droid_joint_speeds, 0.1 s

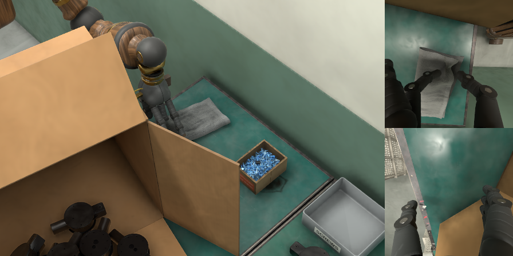R joints 45 21 53 15 -100 -103, 661 -452 819, 0 0 -100, 0 100 0, 126, tips 0 -75 145, 23 74 147, 0 74 147, -23 74 147. L joints 16 15 99 24 -112 2, 529 293 801, 4 -13 -99, -100 7 -5, 29, tips 0 24 145, 23 -102 129, 0 -23 146, -23 -100 131. Torso joints 726. Camera 1477 -308 2166, -49 38 -79, 66 75 -6

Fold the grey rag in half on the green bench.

[0.00, 0.00, -0.01, 0.00, 0.00, 0.00, 0.00, 0.000, 0.000, 0.000, 0.000, 0.000, 0.000, 0.000, 0.000, 0.000, 0.000, 0.000, 0.000, -0.02, 0.11, 0.15, 0.16, 0.02, 0.09, 0.77, 0.000, 0.000, 0.000, 0.000, 0.000, 0.000, 0.000, 0.000, 0.000, 0.000, 0.000, 0.000, 0.000]
